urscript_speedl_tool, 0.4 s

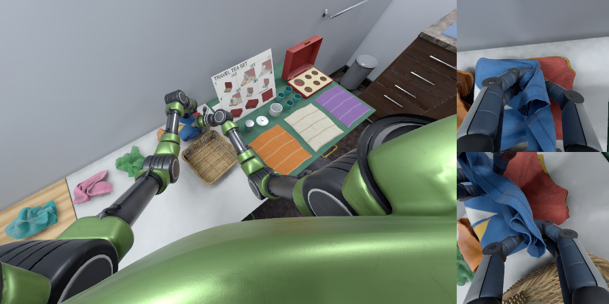R -168 754 523, -36 87 34, 93 33 13, 0, tips 0 -11 145, 12 5 147, -12 4 147. L -245 754 617, -30 92 26, 88 15 46, 1, tips 0 8 143, 12 -10 145, -12 -11 145. Base. Camera 1602, 0 90 44, 100 0 0

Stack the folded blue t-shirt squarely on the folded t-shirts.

speedl(in_tool([0.005, 0.007, 0.005, 0.10, -0.07, 0.03]), a=5) # right
rq_move(254) # right
set_thumb([0.000, 0.000, 0.000]) # right
set_index([0.000, 0.000, 0.000]) # right
set_middle([0.000, 0.000, 0.000]) # right
speedl(in_tool([0.002, 0.008, 0.004, 0.11, -0.03, 0.02]), a=5) # left
rq_move(255) # left
set_thumb([0.000, 0.000, 0.000]) # left
set_index([0.000, 0.000, 0.000]) # left
set_middle([0.000, 0.000, 0.000]) # left
set_base([0.000, 0.000, 0.000])
